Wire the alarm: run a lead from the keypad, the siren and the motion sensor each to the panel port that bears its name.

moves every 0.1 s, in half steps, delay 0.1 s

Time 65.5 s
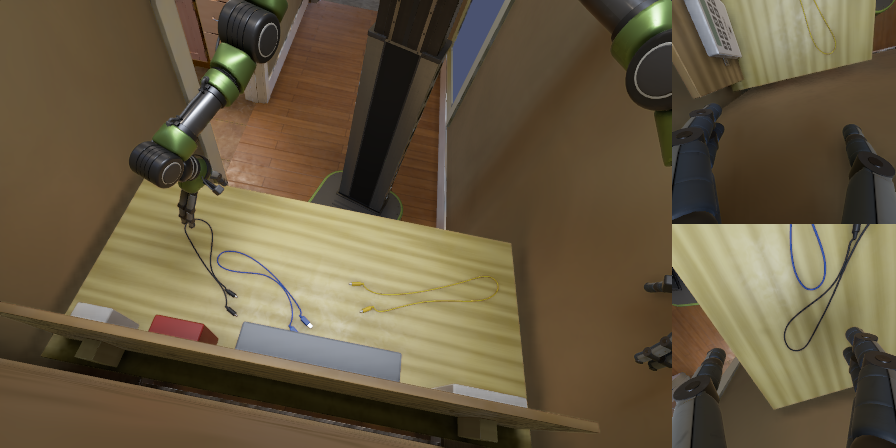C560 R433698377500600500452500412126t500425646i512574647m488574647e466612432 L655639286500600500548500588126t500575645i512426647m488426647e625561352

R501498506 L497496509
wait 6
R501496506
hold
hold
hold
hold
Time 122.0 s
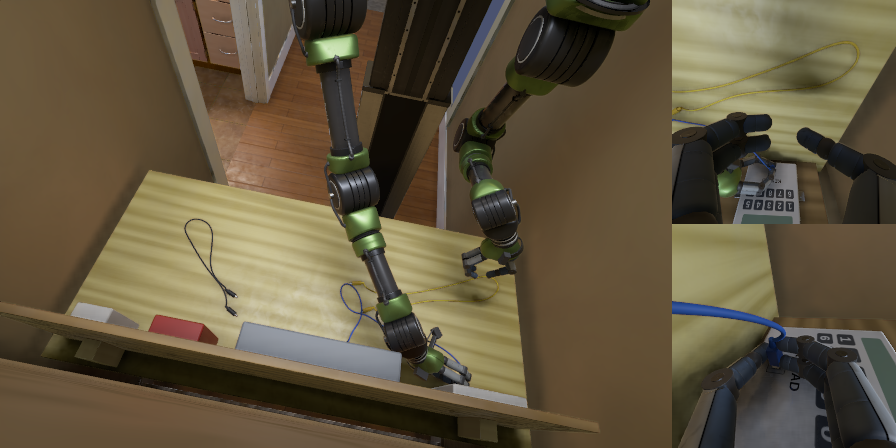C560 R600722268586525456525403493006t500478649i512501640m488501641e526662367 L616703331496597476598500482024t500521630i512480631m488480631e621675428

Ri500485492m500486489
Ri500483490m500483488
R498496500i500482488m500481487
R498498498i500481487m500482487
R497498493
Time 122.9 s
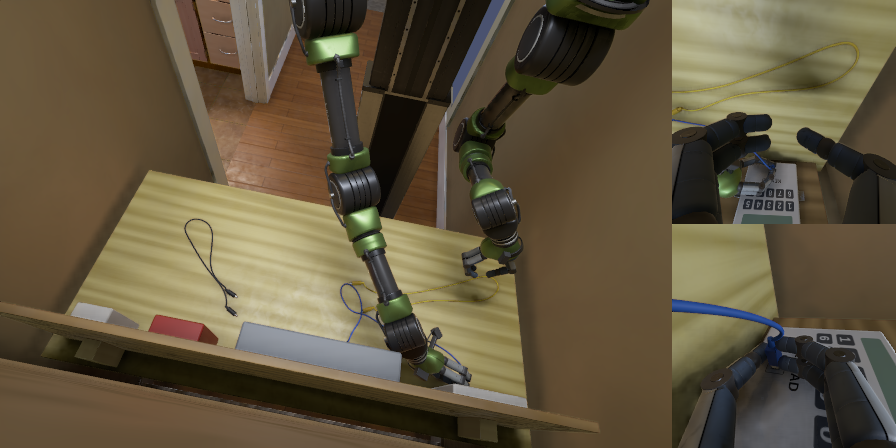C560 R600722268586525456525403493005t500477649i512500640m488500639e526661366 L616703332496597476598500482024t500521630i512480631m488480631e621675428

R491498466i500492494m500492496
R491496466i500489492m500489495
R491496468i500484489m500485494 L498500498
Ri500482487m500486494
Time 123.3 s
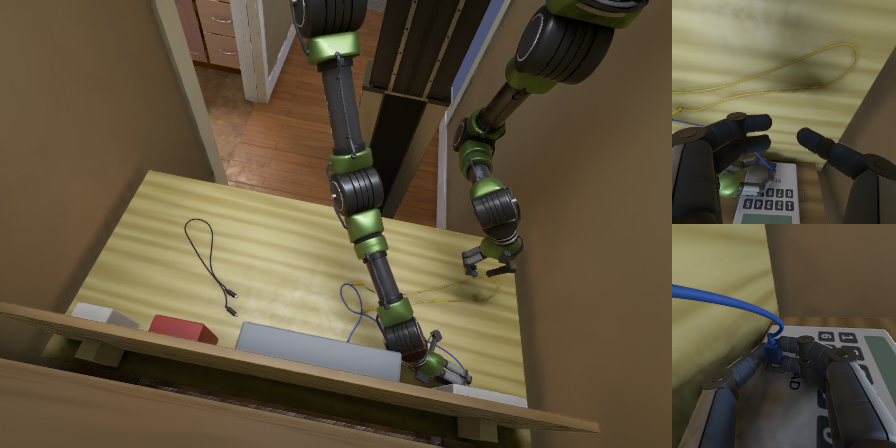C560 R600722266587526457525403493006t500478649i512501640m488501639e527658362 L616703332496597476598500482024t500521630i512480631m488480631e621675428

Rm500486495
R491496468
hold
hold
hold
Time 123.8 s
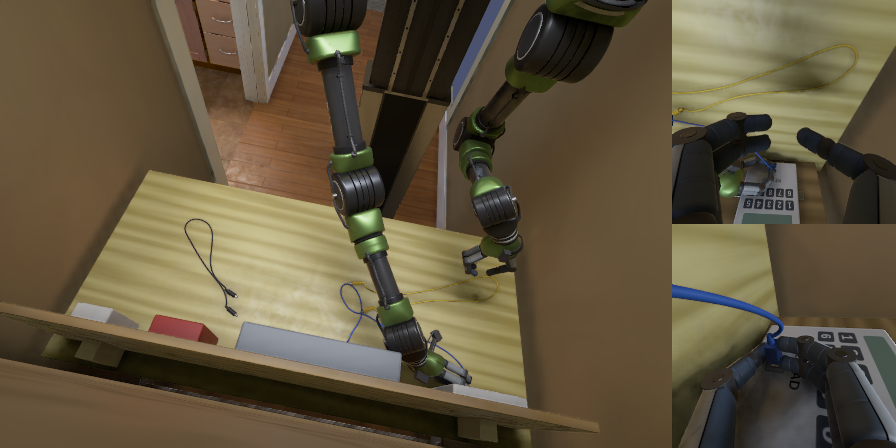C560 R600722266587526457525403493006t500478649i512501639m488501639e527657362 L616702333496597476598500482024t500521630i512480631m488480631e621675428

R493496483
R495496495
R496496497
R496496497
hold
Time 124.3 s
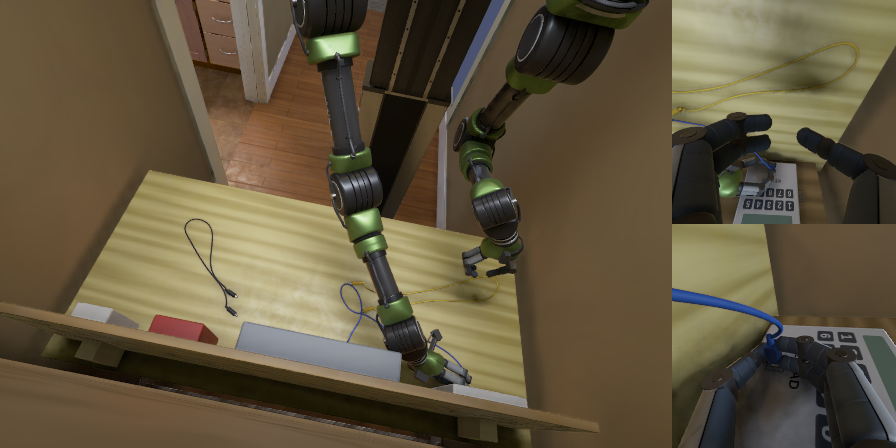C560 R600722266586525456525403493006t500478650i512500639m488500640e526660364 L616703332496597476598500482024t500521630i512480631m488480631e621675427

hold
Ri500494498m500494497
Ri500491496m500491494
Rt500502498i500504503m500505503
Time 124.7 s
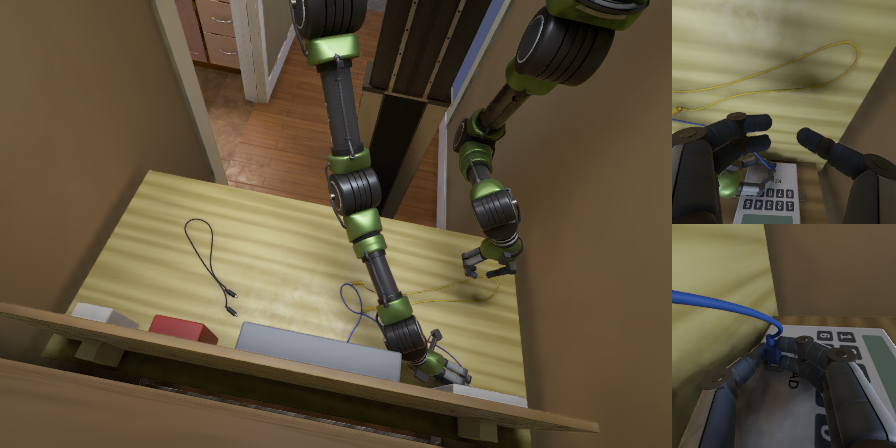C560 R600722267586525456525403493006t500478650i512500639m488500640e526660365 L616703331496597476598500482024t500521630i512480631m488480631e621675427

Rt500480498i500518506m500519506
Rt500482498i500520507m500522508
Rt500480498i500519505m500522508
Rt500484498i500504501m500523507
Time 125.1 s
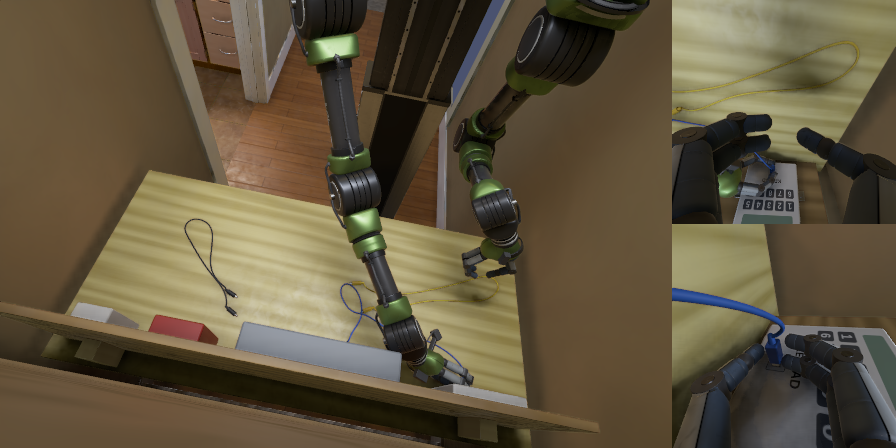C560 R600722267586525456525403493028t500465648i512513645m488506642e526660365 L616703331496597476598500482024t500521630i512480631m488480631e621675428

Rt500492499i500496498m500523505
Rt500498500i500493498m500523505
Rm500521505
Rm500518505
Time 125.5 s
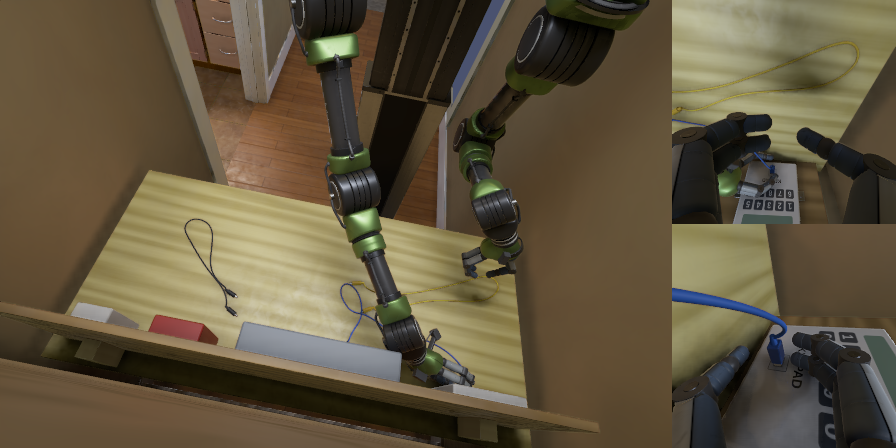C560 R600723267586525456525403493046t500452647i512516645m488514645e526660365 L616703331496597476598500482024t500521630i512480631m488480631e621675428

Rm500515505
Rm500513505
Rm500510505
Rm500510505
Rm500510504
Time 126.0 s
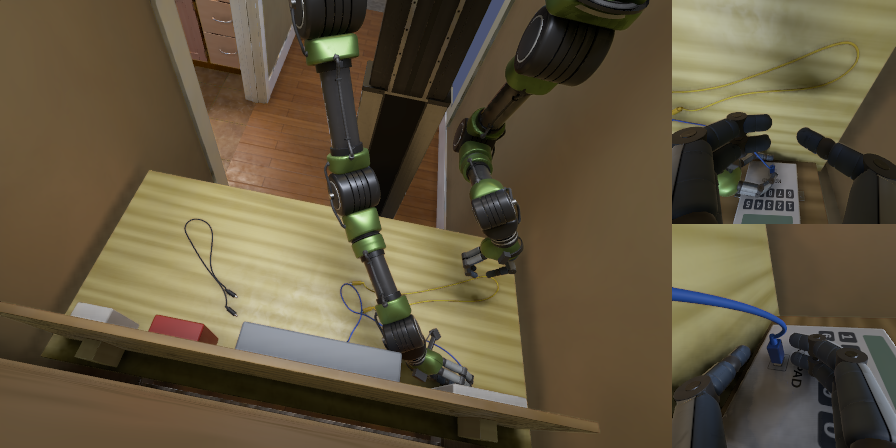C560 R600722267586525456525403493043t500453647i512514645m488514645e526661365 L616703331496597476598500482024t500521630i512480631m488480631e621675428

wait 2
R503494494m500512503
R505494497
R506494501m500513502
R507494507m500514503
R509494509m500515503
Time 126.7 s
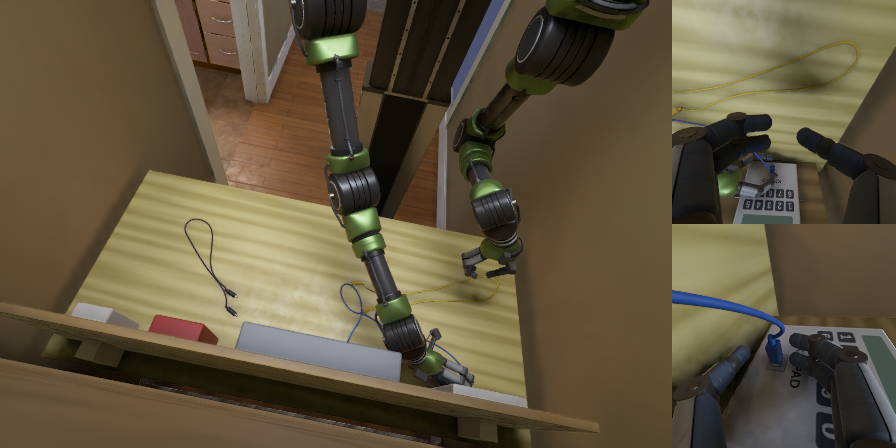C560 R600722267586525456524403493044t500453647i512514645m488514645e526661366 L616703331496597476598500482024t500521630i512480631m488480631e621675428

Rm500509502
R503500509m500497500
R499500508t500503500m500491499
Rt500506500i500500501m500490499
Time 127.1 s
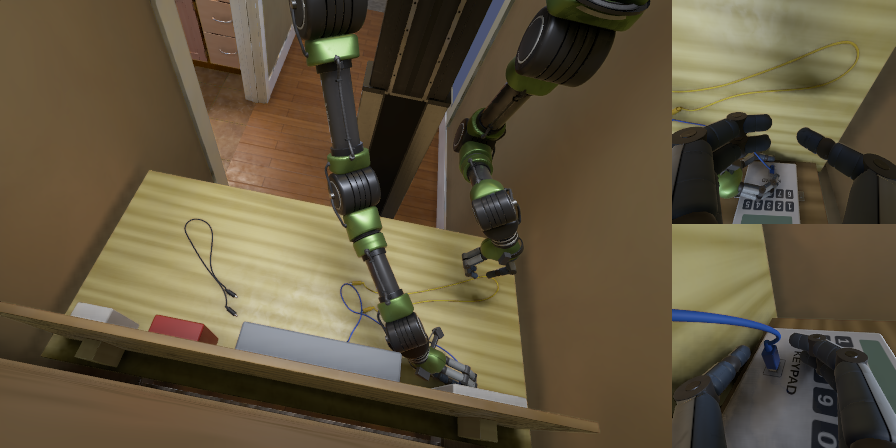C560 R601721268586525455524403493048t500453647i512514645m488523648e526662367 L616703331496597476598500482024t500521630i512480631m488480631e621675428

Rt500507499
Rt500506498
Rt500504499i500500501
Rt500512499i500490498m500491498
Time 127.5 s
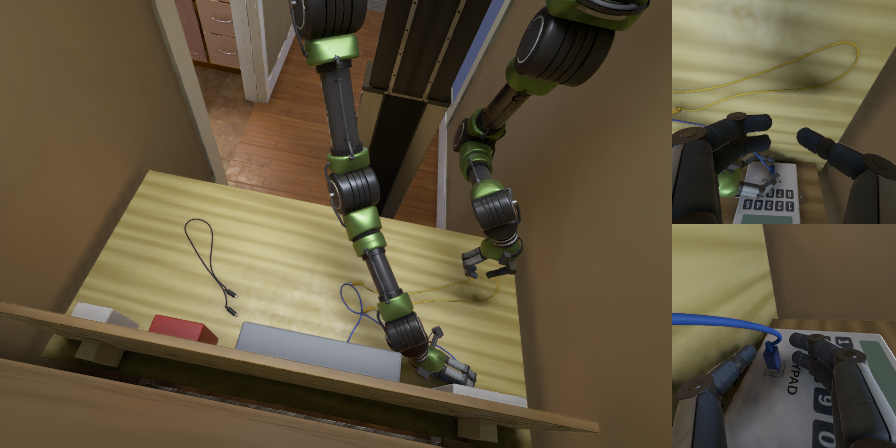C560 R601721268586525456524403493037t500461646i512514646m488515647e526662367 L616703331496597476598500482024t500521630i512480631m488480631e621675428

Rt500520501i500482491m500481491
Rt500520500
Rt500517500
R500498502498502500500t500521497i500493496m500493495
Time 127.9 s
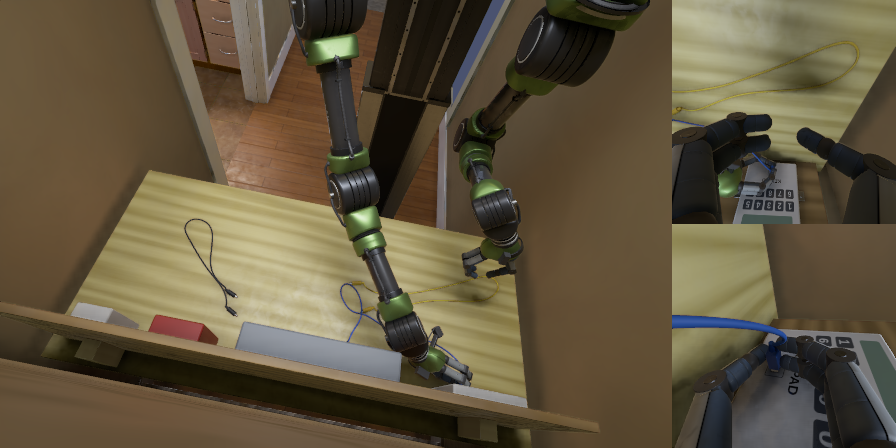C560 R601722268586525456525403493007t500477647i512500640m488501641e526662367 L616703331496597476598500482024t500521630i512480631m488480631e621675428

Rt500522495i500490494m500489492
Rt500525493i500486492m500484489
R500494500t500529488i500483489m500481487
Rt500531485i500482488
Ri500482487
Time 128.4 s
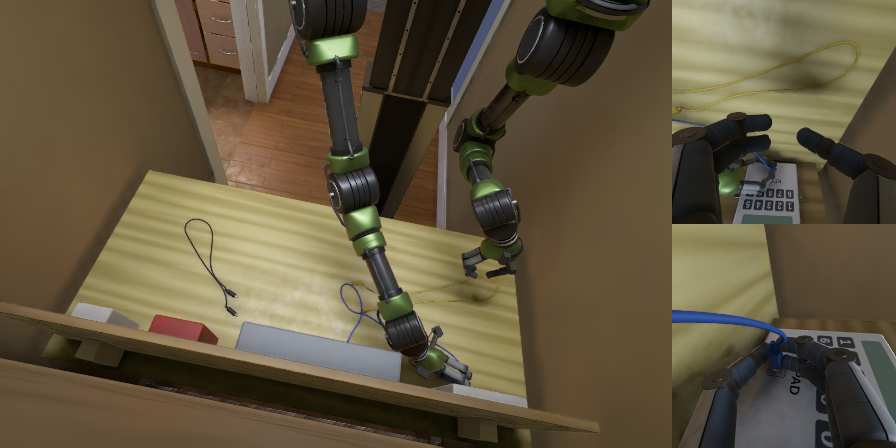C560 R601722268586525455525403493004t500480649i512500640m488502641e526662368 L616703331496597476598500482024t500521630i512480631m488480631e621675428

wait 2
R498494498
R499494496
R497494491
R496494485
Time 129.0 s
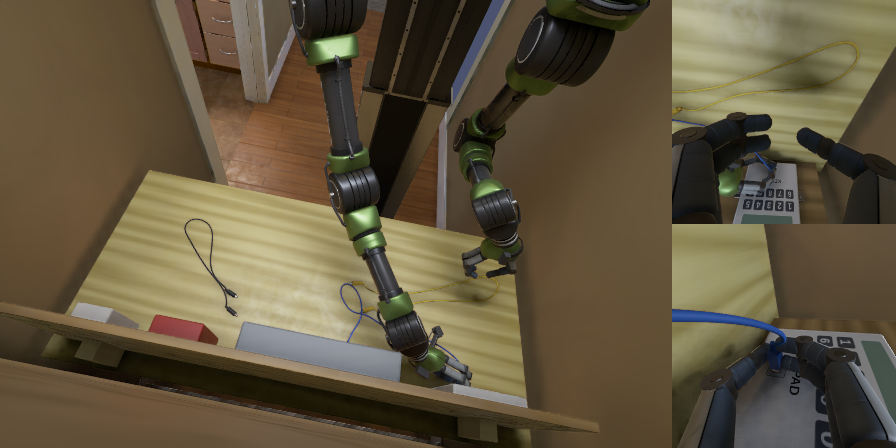C560 R601722268586525455525403493004t500480648i512500639m488502640e526662368 L616703331496597476598500482024t500521630i512480631m488480631e621675428

R493494477
R492494470t500511496i500495498m500492496
R491494464t500517493i500492496m500487493
R492494462t500524490i500490495m500483491
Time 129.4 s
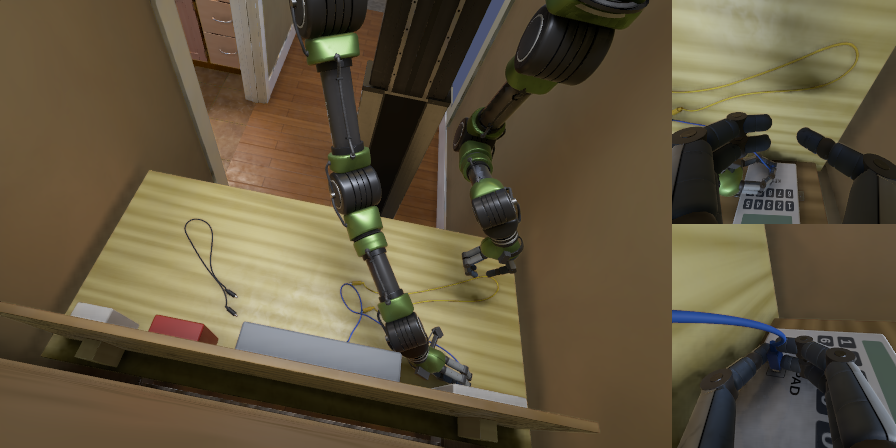C560 R601722268586525456525403493004t500479648i512499639m488502640e527660366 L616703332496597476598500482024t500521630i512480631m488480631e621675428

R491494464t500531486i500487493m500483490
R491494468498502500500t500531485i500484491m500482489
Rm500482488
hold
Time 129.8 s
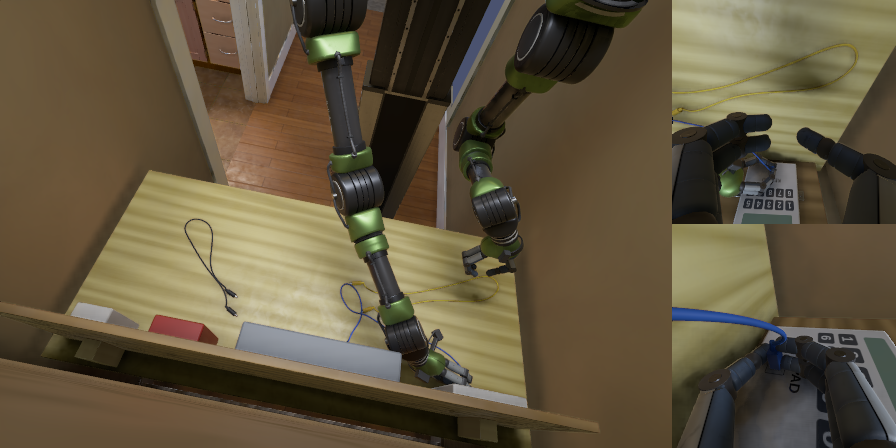C560 R601722267586526456525403493004t500479647i512499639m488502640e527658363 L616702332496597476598500482024t500521630i512480631m488480631e621675428

hold
hold
R493492481
R495492493
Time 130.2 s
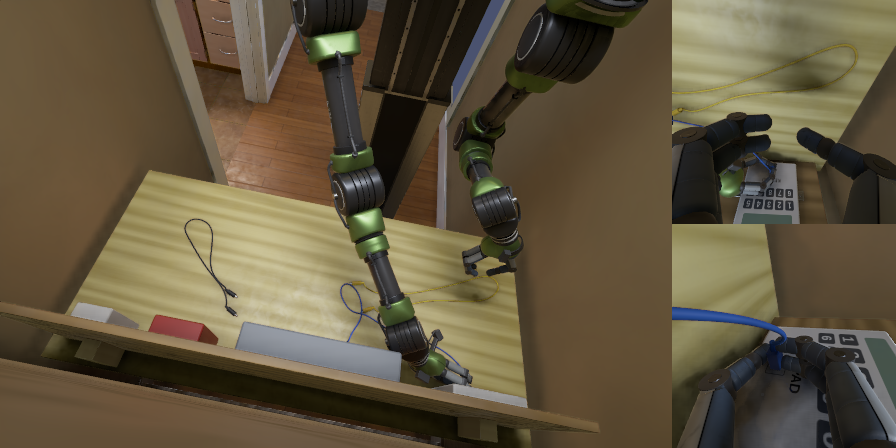C560 R601722267586526457525404493004t500480647i512499639m488502640e527658362 L616703332496597476598500482024t500521630i512480631m488480631e621675428

R497492495
hold
hold
hold
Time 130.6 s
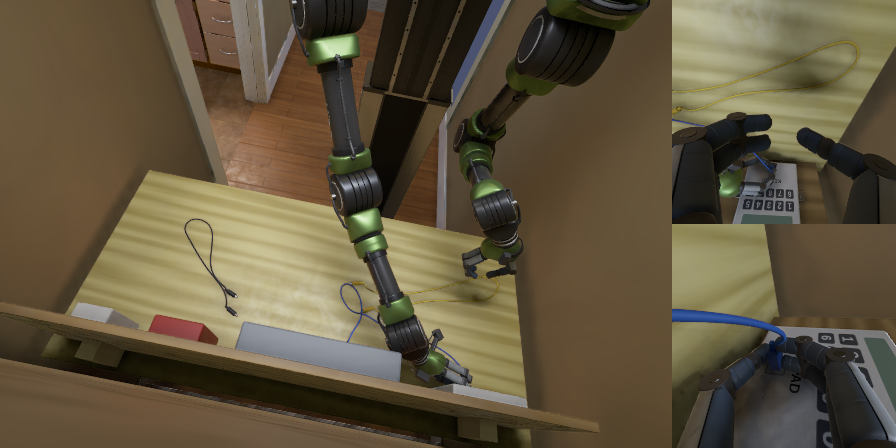C560 R601722267586526456525403493004t500480647i512499639m488502640e527660365 L616703331496597476598500482024t500521630i512480631m488480631e621675427

hold
hold
Rt500493500i500510507m500510505
Rt500480499i500521509m500520507
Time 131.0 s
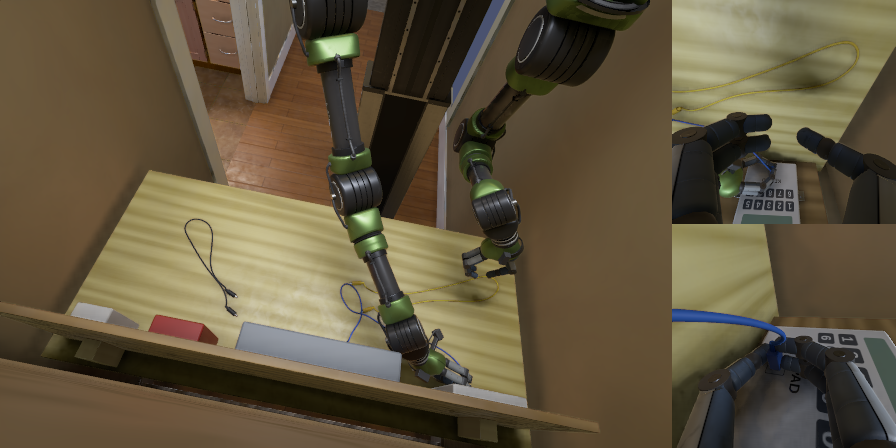C560 R601722267586526456525403493004t500479647i512499639m488502640e527660365 L616703331496597476598500482024t500521630i512480631m488480631e621675427

R495494493i500522509m500522508
Rt500480498i500521506m500523507
Rt500489499i500505500m500523506
Rt500498500i500496498m500523506
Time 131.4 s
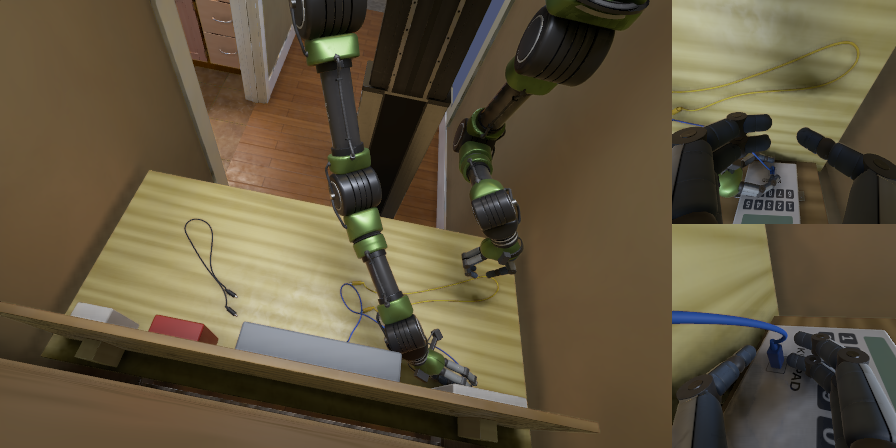C560 R600722267586526455525403493041t500458646i512521648m488510643e527660365 L616703331496597476598500482024t500521630i512480631m488480631e621675428

Rt500503500i500492497m500523505
Rm500523505
Rt500503500m500523505
Rm500523505
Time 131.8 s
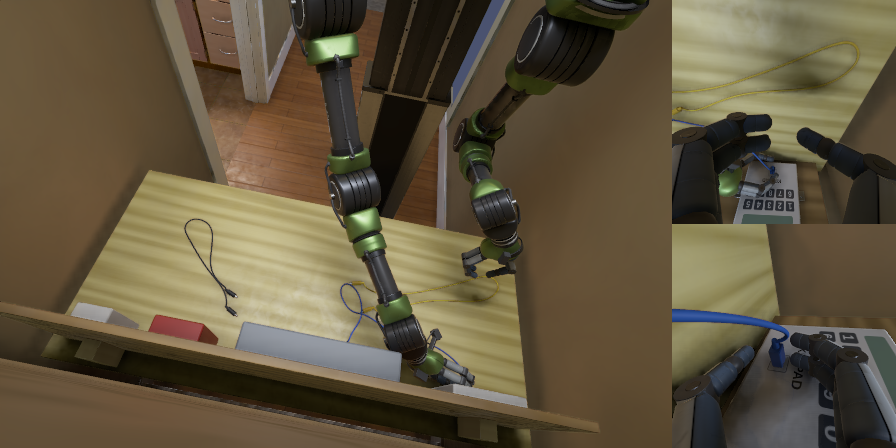C560 R600723267586526455525403493039t500458646i512515645m488513644e526660365 L616703331496597476598500482024t500521630i512480631m488480631e621675428

Rt500501501
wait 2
R499486496499500504500t500503489i500521491m500521491
R494484499500500510500t500507483i500518486m500517487
R482480509503500523500t500507484i500514487m500512488
R468480525507500535500t500509491i500500492m500499494
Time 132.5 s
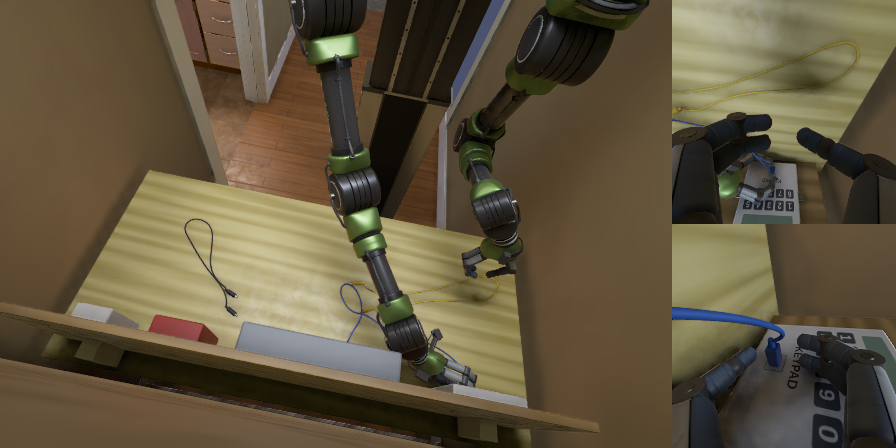C560 R600721266585527455527404493045t500463638i512526638m488526637e526661366 L616703331496597476598500482024t500521630i512480631m488480631e621675428

R462468547510500550500t500510497i500493497m500493498
R460456561513500563500t500511499i500494499m500494499
R468446566512502565500t500505500i500495500m500495500
R476446561511502560500t500501500i500499500m500499500
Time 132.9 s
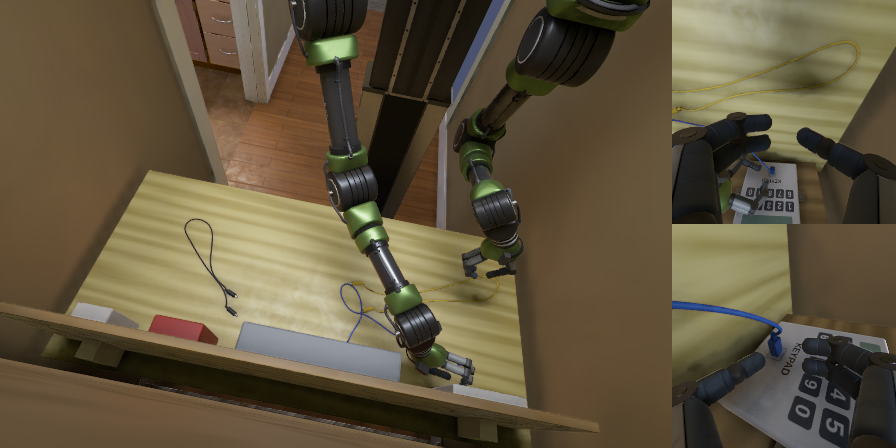C560 R595718272577548458548413489032t500475629i512524630m488524631e526665372 L616703331496597476598500482024t500521630i512480631m488480631e621675428

R484456550509502546500t500502499i500497499m500497499
R491468535507502533500t500502500i500497500m500498500
R494482523t500503498i500498499m500498499
Rt500507497i500496498m500495498
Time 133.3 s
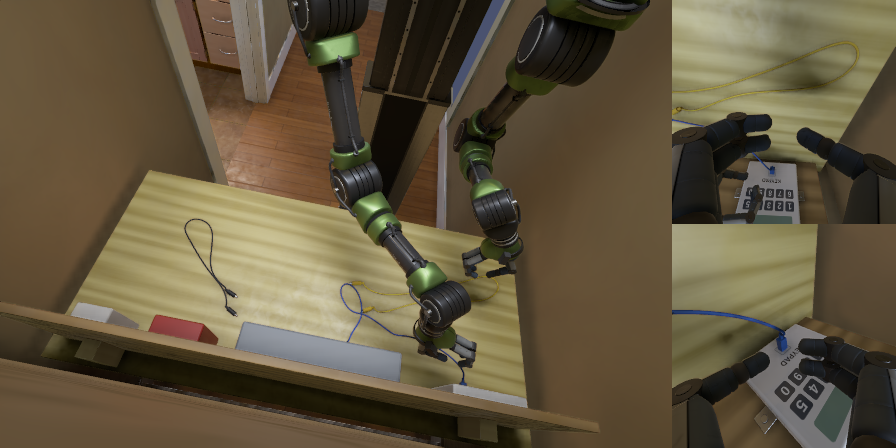C560 R592711279561568460569429485027t500477629i512522630m488521630e529666375 L616703331496597476598500482024t500521630i512480631m488480631e621675428

Rt500501500i500499500m500499500
Rt500503499i500497499m500497499
Rt500497503i500501502m500502502
Rt500498502
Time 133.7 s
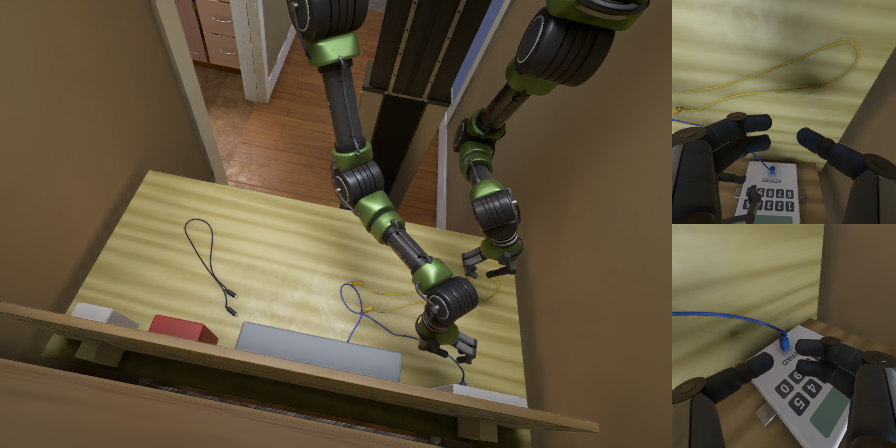C560 R591710281557572460573434484019t500482628i512519629m488518629e530666375 L616703331496597476598500482024t500521630i512480631m488480631e621675428

Rm500502501
B497493500
Rt500499500 B490481500
B483468500
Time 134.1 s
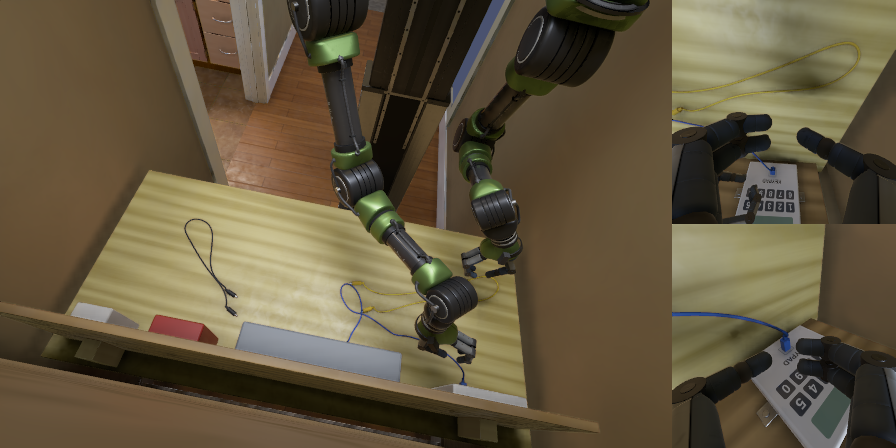C560 R591711282557572461573434484023t500480630i512520631m488520631e529666376 L615703332495597476598500482024t500521630i512480631m488480631e620675428

R489492508 B478458499
B474450499
B472447499
B473449499
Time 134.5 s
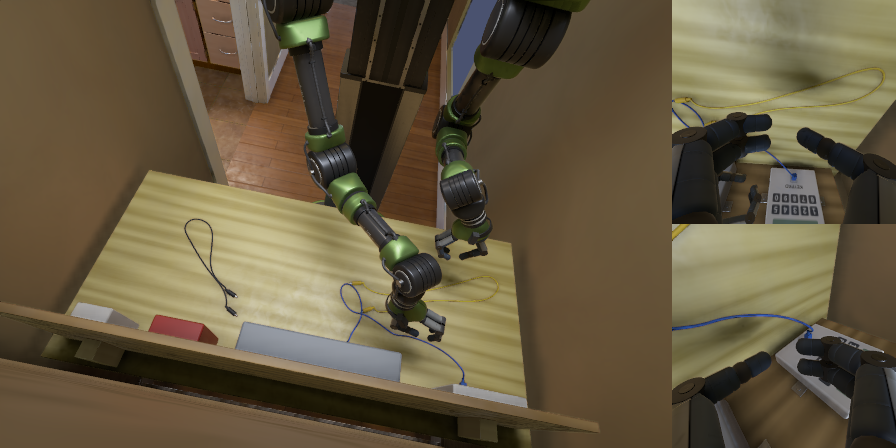C560 R572710296557572460573433484024t500479630i512520631m488520631e513666388 L597703346496597476598500481024t500521630i512480631m488480631e605675440

B477455499
B481464500
B487476500
B494489500
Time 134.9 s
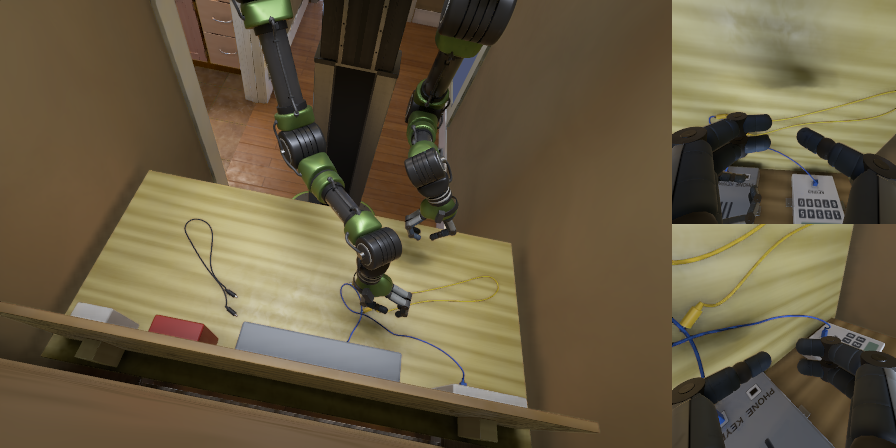C560 R556710309557572460573433484024t500479630i512520631m488520631e496666401 L580702359496597476598499482024t500521630i512480631m488480631e587675453

hold
hold
hold
R497498504
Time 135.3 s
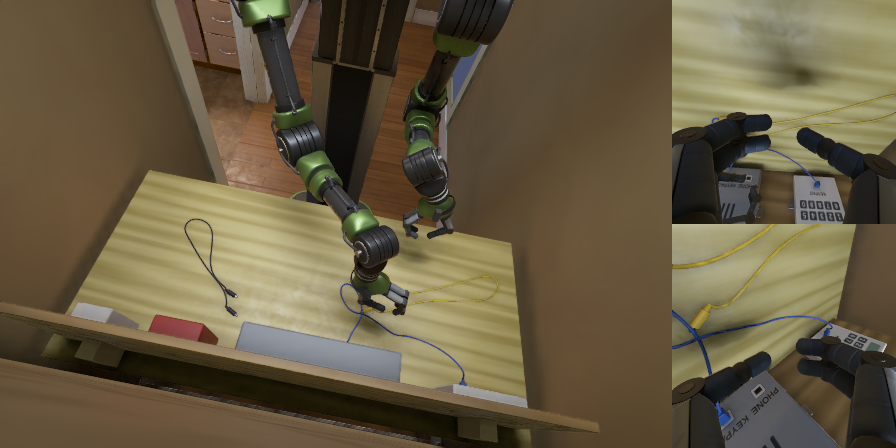C560 R556710309557572460573434483024t500479630i512520631m488520631e494665403 L580703359496597476598500481024t500521630i512480631m488480631e585675456

hold
hold
hold
hold
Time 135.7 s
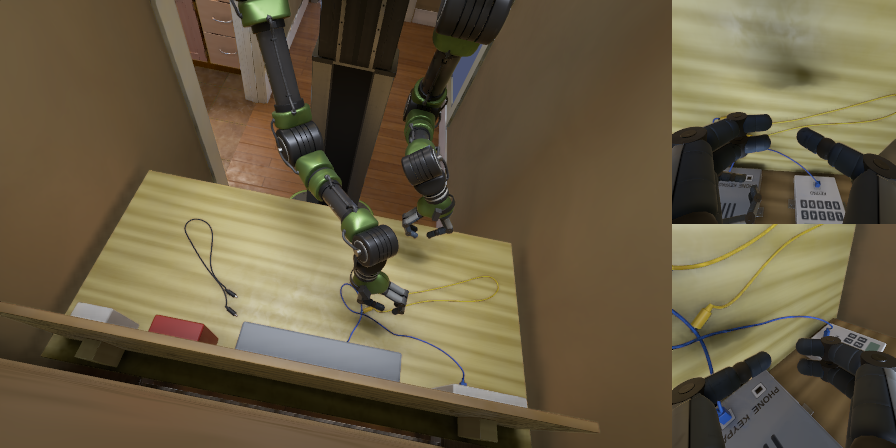C560 R555710309557572460573433484024t500479630i512520631m488520631e494666403 L580703359496597476598500481024t500521630i512480631m488480631e585675456

hold
hold
hold
hold
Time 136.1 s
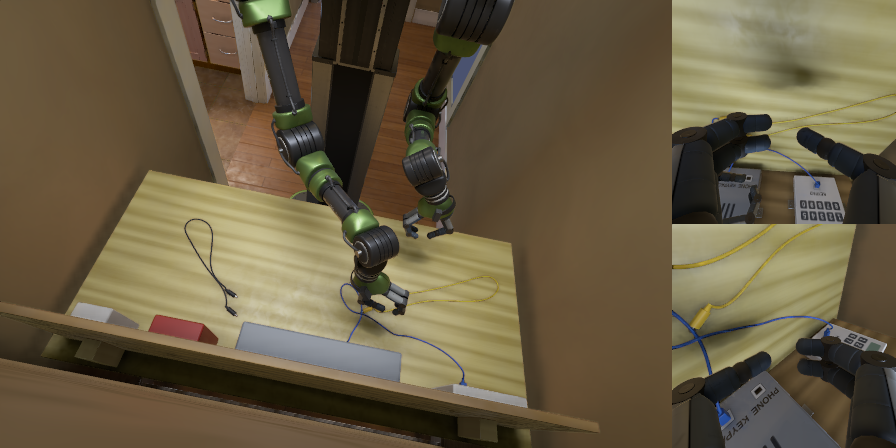C560 R555710309557572460573434483024t500479630i512520631m488520631e494666403 L580703359496597476598500481024t500521630i512480631m488480631e585675456

R487498504498496502500
R473498506497490504500
R444498512495480507500
R415498515490470511500
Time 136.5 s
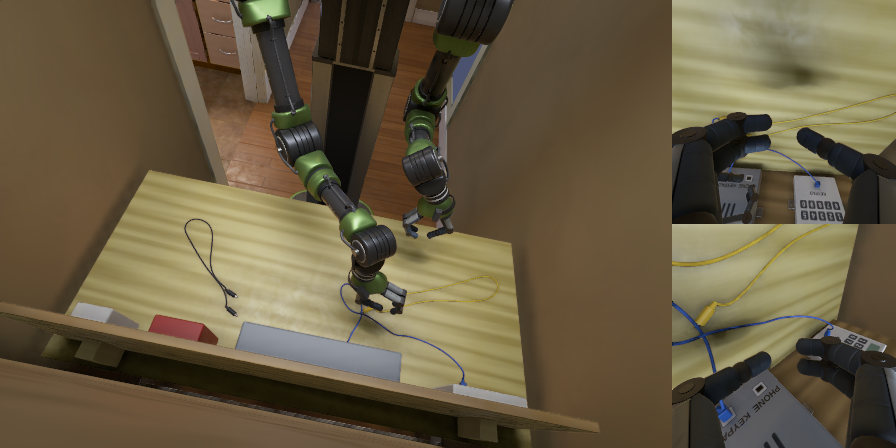C560 R554710309557572461574434485024t500479630i512520631m488520631e493666404 L580703359496597476598500481024t500521630i512480631m488480631e585675456

R379500522488460514500
R354500526485450518500
R338502530483444522500
R329504531482442526500
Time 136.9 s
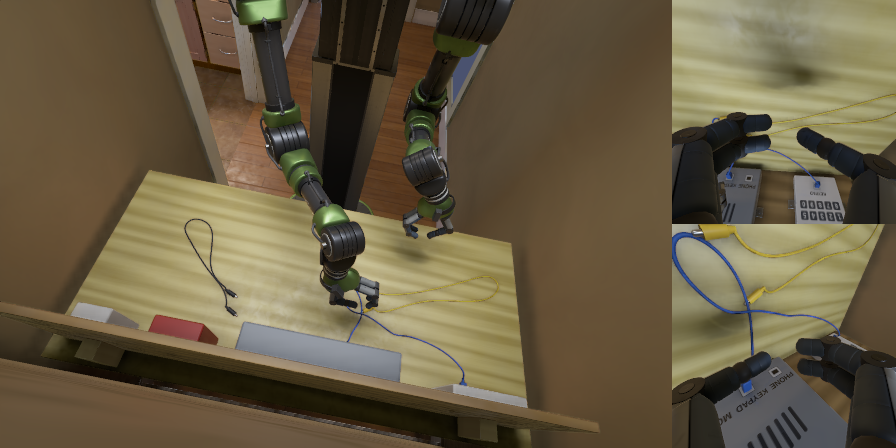C560 R535710313559575470580440508024t500479630i512520631m488520631e485671409 L580703359496597476598500481024t500521630i512480631m488480631e585675456

R327506532484440528500
R327510532485440532500
R327514532487442534500
R329520533486444536500
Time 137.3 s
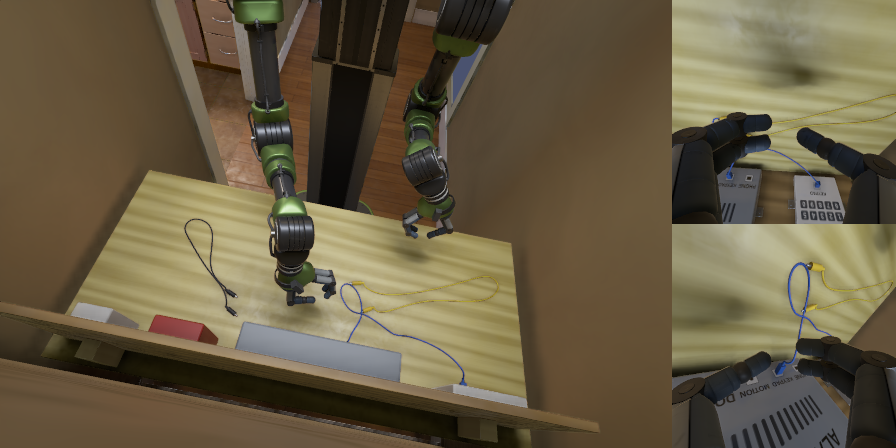C560 R508711317556581482580454539024t500479630i512520631m488520631e476675417 L580703359496597476598500481024t500521630i512480631m488480631e585675456

R329524533488444541500
R331528533489446545500
R333532533489448547500
R335538534491450549500
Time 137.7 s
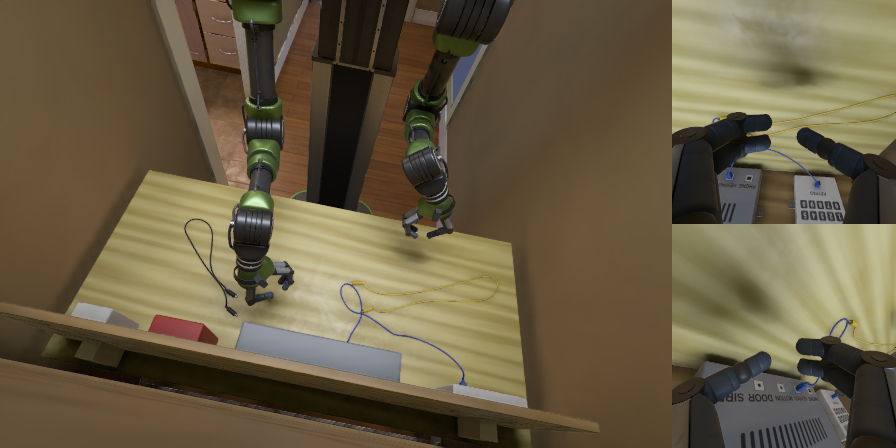C560 R480716322541591491572474564024t500479630i512520631m488520631e470677423 L580703359496597476598500481024t500521630i512480631m488480631e585675456

R341540533491452549500
R352544530491454545500
R383548523492464537500
R418550518494476525500
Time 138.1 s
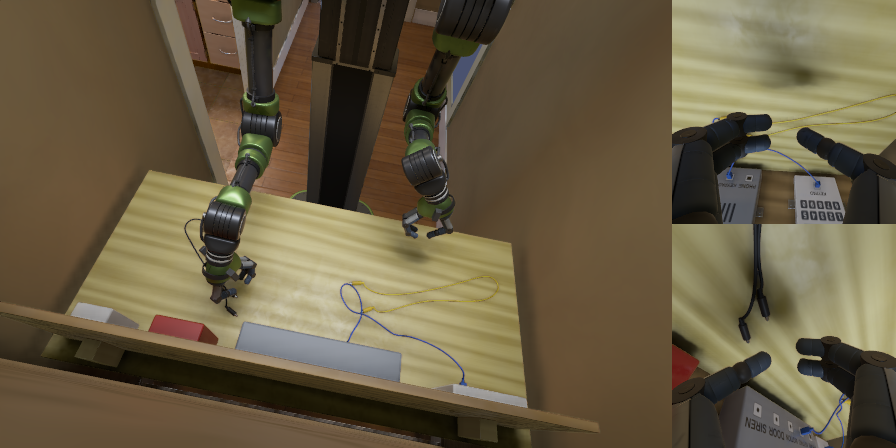C560 R455722327520598494557494582024t500479630i512520631m488520631e467678429 L580703359496597476598500481024t500521630i512480631m488480631e585675456

R456542512498486516500
R481532507499494508500
R493518503
hold
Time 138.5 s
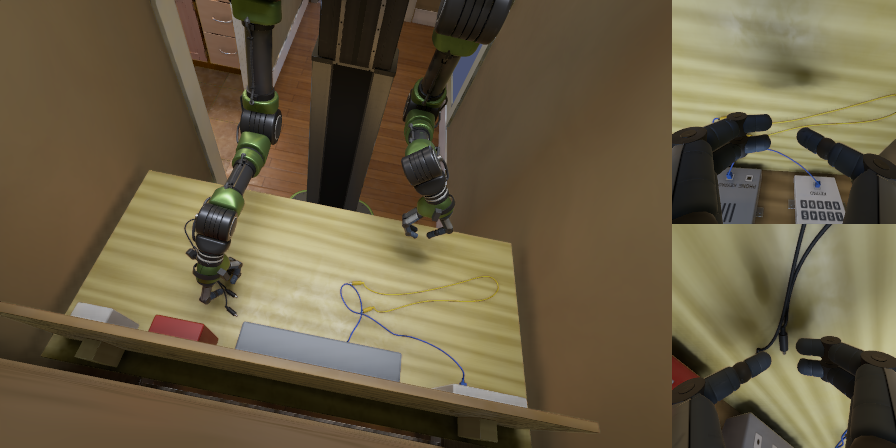C560 R447729329512599494550500587024t500479630i512520631m488520631e466679432 L580703359496597476598500481024t500521630i512480631m488480631e585675456

hold
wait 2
R504506501
R504516499500502500500
R507532497500506500500
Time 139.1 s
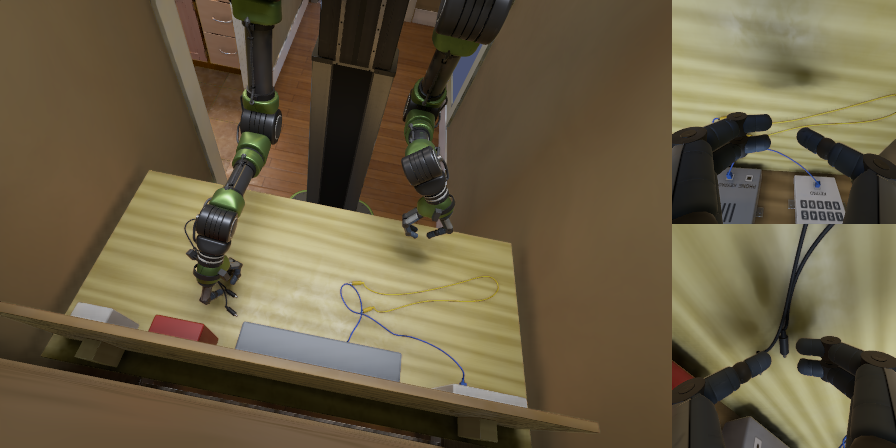C560 R447730329511599494550500587024t500479630i512520631m488520631e466679432 L580703359496597476598500481024t500521630i512480631m488480631e585675456

R507542495500508500500
R507544497
R504540499
R502528500
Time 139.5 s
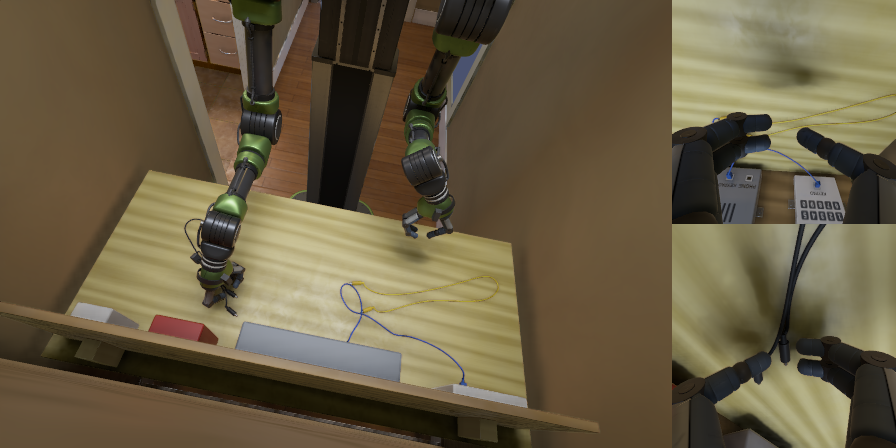C560 R448736328511599494553500585024t500479630i512520631m488520631e466679432 L580703359496597476598500481024t500521630i512480631m488480631e585675456

R500520502
hold
hold
hold
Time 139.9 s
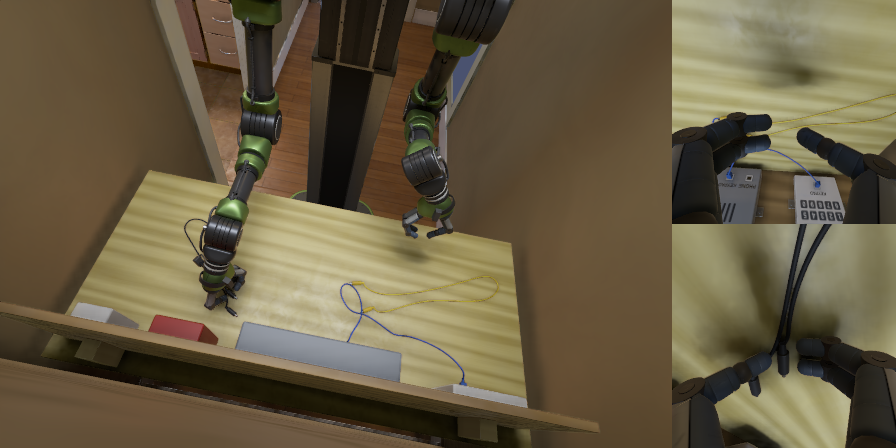C560 R448739328511599493553500585024t500479629i512520630m488520631e466679431 L580703359496597476598500481024t500521630i512480631m488480631e585675456

hold
Rt500504500i500495500m500495500
hold
Rt500504500m500495500
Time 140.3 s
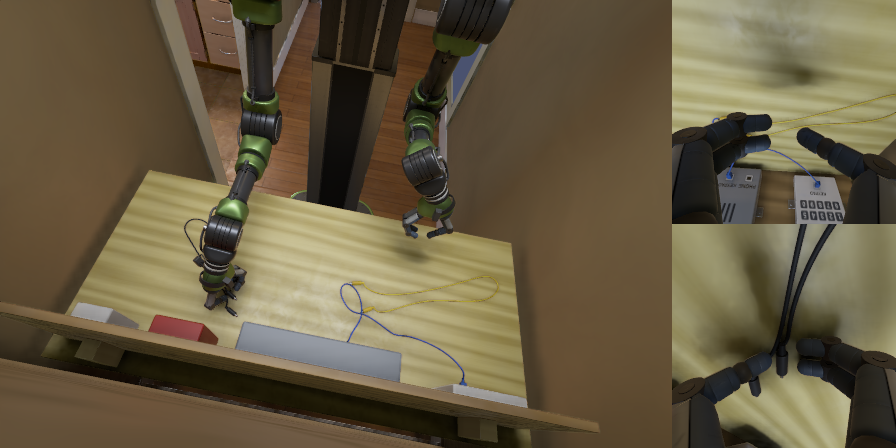C560 R448739327511599493553500585022t500480629i512519630m488519631e466679431 L580703359496597476598500481024t500521630i512480631m488480631e585675455

Rt500504501i500496501m500495500
Rt500504501i500496501m500495500
Rt500504501i500496501m500495500
Rt500504500i500495500m500495500
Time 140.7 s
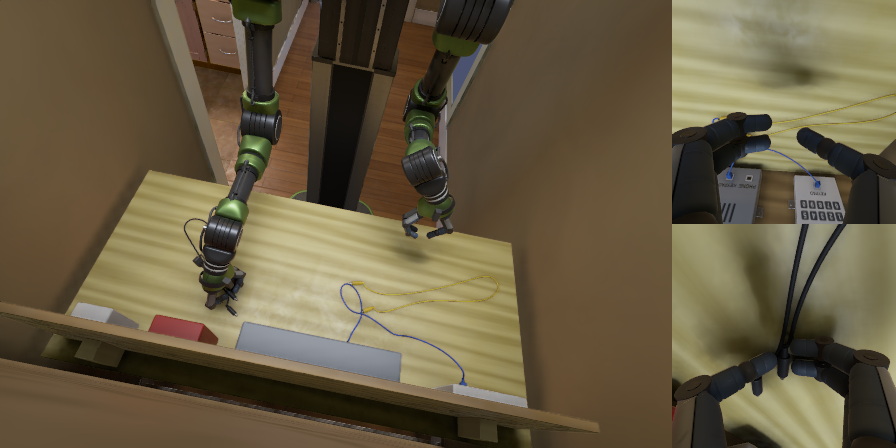C560 R448739327511599493553500585011t500485629i512514630m488513631e466679431 L580703359496597476598500481024t500521630i512480631m488480631e585675455

R501504504t500500501i500495500m500498500
Rt500499500i500495500m500500499
Ri500498500
Rt500504498i500498498m500496498
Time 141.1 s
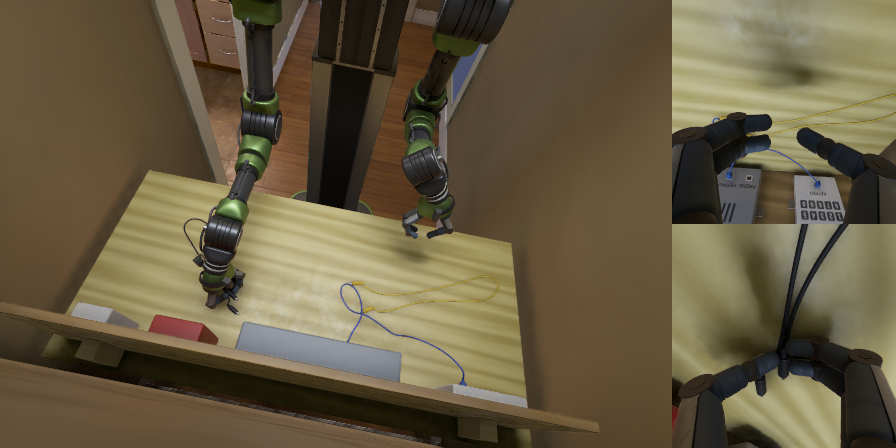C560 R448739327511599493553500585007t500486629i512510631m488511631e466679431 L580703359496597476598500481024t500521630i512480631m488480631e585675455

Rt500508496i500496497m500493497
Rt500510494i500494496m500491496
Rt500509495
hold
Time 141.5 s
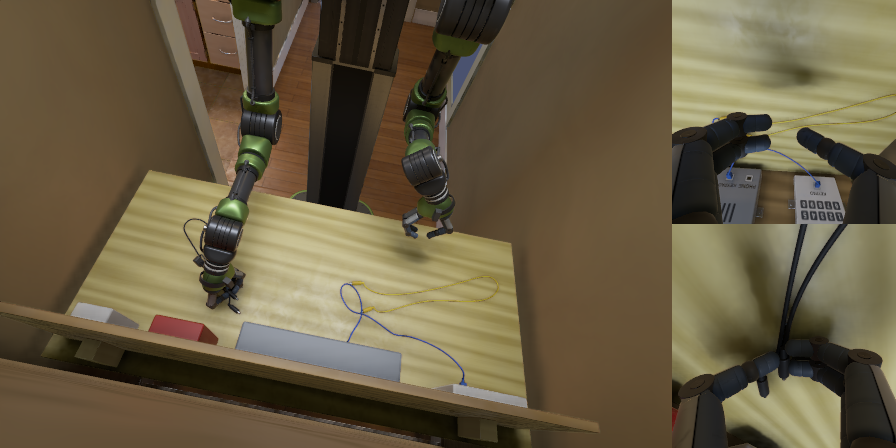C560 R448740327511599493553500585005t500488628i512510630m488510630e466679431 L580703359496597476598500481024t500521630i512480631m488480631e585675455

hold
R500494502
R500484502
R500464502498504500500
